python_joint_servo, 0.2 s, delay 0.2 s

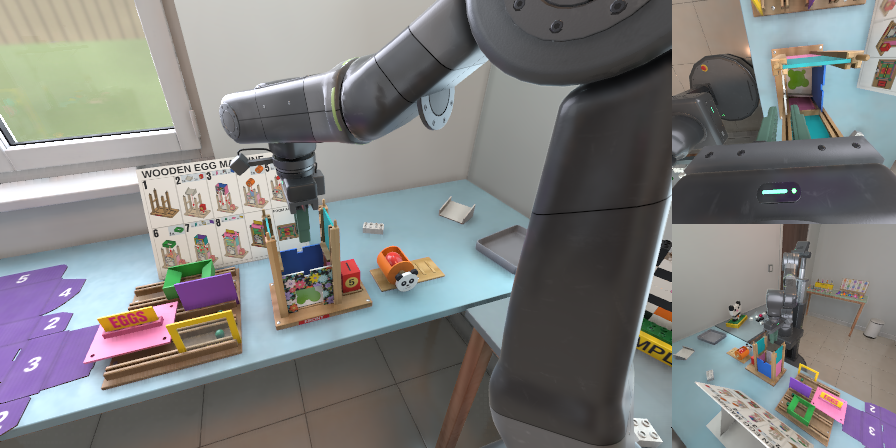R joints -30 23 78 0 79 -60, 496 175 983, 0 0 -100, 100 -1 0, 19. Torso joints 330. Base. Camera 21 242 1303, 81 -22 -54, -29 -96 -3
arm.servo_j([-0.522, 0.401, 1.367, -0.003, 1.377, -1.039])
arm.gripper.move(0.019)
torso.move(0.330)
base.move(0.000, 0.000, 0.000)

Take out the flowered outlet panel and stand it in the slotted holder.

arm.servo_j([-0.520, 0.489, 1.512, 0.000, 1.141, -1.041])
